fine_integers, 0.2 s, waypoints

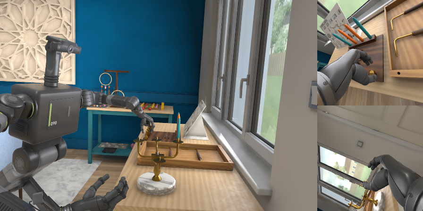R 583 -278 169, 11 90 42, 99 -15 5, 50, tips 15 14 125, 24 79 125, 6 79 125, -10 40 66, -21 39 59. L 313 558 98, 0 -1 -100, -70 -71 0, 40, tips 15 -19 124, 23 -74 125, 6 -74 125, -10 -40 66, -21 -39 60. Base. Camera 939 -850 499, -36 92 -14, 93 37 5
58259,-27811,16911,-9394,-8793,-15383,5019,1478,1400,12461,2351,7933,12523,604,7905,12532,-982,4023,6571,-2128,3859,5920,31329,55809,9819,29041,-11855,89,3970,1485,-1937,12436,2338,-7368,12545,598,-7447,12549,-977,-4015,6631,-2128,-3923,5971,0,0,0

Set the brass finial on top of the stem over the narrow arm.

58265,-27813,16872,-9406,-8789,-15372,5004,1485,1410,12463,2353,7939,12520,600,7888,12529,-983,4095,6528,-2100,3860,5920,30030,57888,8831,29383,-11106,-21,3993,1525,-1960,12482,2337,-7387,12547,593,-7387,12555,-982,-4022,6555,-2100,-3945,6006,0,10,2
